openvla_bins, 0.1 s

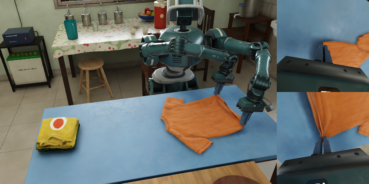R 443 3 1358, -18 86 47, -97 -6 -25, 6. L 491 142 1128, -16 87 47, -97 -5 -25, 4. Base. Camera 1578, -4 -85 -52

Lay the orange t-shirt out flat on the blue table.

130 132 131 128 127 128 18 130 132 131 129 128 128 0 128 128 128
